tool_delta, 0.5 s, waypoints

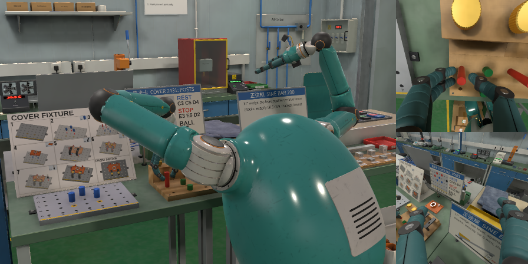R 264 144 1713, -77 42 49, 49 -11 86, 126, tips 0 -75 146, 12 74 147, -12 74 147. L -113 483 1431, 1 100 0, 91 0 42, 23, tips 0 21 145, 12 -19 147, -12 -20 146. Base. Camera 547, 0 23 97, 100 1 0

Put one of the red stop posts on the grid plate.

R500500500 L500500500500500500489t500494500i500506500m500507500 B500500500
